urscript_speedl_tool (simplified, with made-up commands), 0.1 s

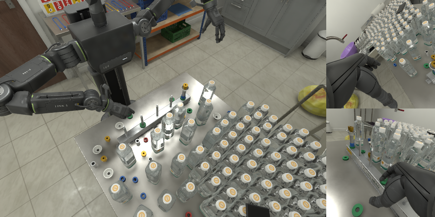R -162 689 461, 15 89 42, 93 1 -37, 28, tips 13 11 105, 12 67 105, 5 36 62, -9 34 54, -18 33 49. L 243 438 742, 0 100 0, -63 0 77, 81, tips 13 10 103, 18 -89 104, 3 -90 105, -11 -90 102, -24 -88 86. Base. Camera 823, 2 82 57, 100 -3 0

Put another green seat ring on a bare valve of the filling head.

right: speedl(in_tool([-0.050, -0.036, 0.175, 0.28, 0.07, -0.51]), a=5)
right: rq_move(165)
right: set_thumb([0.000, 0.000, 0.000])
right: set_index([0.000, 0.000, 0.000])
right: set_middle([0.000, 0.000, 0.000])
right: set_ring([0.000, 0.000, 0.000])
right: set_little([0.000, 0.000, 0.000])
left: speedl(in_tool([0.000, 0.000, 0.000, 0.00, 0.00, 0.00]), a=5)
left: rq_move(0)
left: set_thumb([0.000, 0.000, 0.000])
left: set_index([0.000, 0.000, 0.000])
left: set_middle([0.000, 0.000, 0.000])
left: set_ring([0.000, 0.000, 0.000])
left: set_little([0.000, 0.000, 0.000])
set_base([0.000, 0.000, 0.00])
